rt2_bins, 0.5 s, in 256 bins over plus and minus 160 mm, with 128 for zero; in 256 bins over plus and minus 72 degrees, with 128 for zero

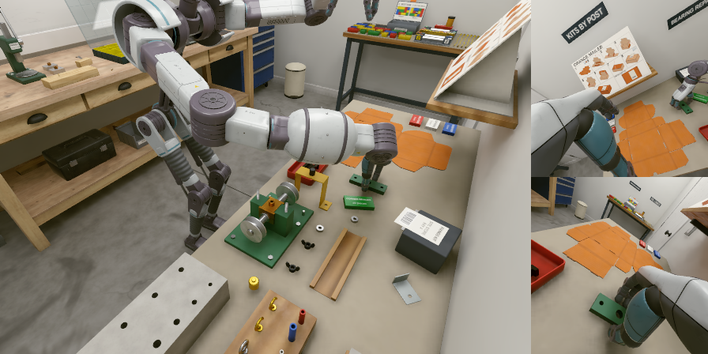R 875 -159 21, 1 0 -100, 16 99 0, 46, tips 22 25 153, 33 92 154, 9 91 154. L 659 164 462, 0 0 -100, -100 0 0, 119, tips 22 14 152, 30 -130 154, 6 -130 154. Base. Camera 876 -1007 656, -32 71 -63, 91 42 0

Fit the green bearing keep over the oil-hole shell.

0 128 128 128 128 128 128 182 128 131 128 128 122 128 128 126 128 128 128 128 128 128 128 0 128 128 128 128 128 128 128 128 128 128 128 128
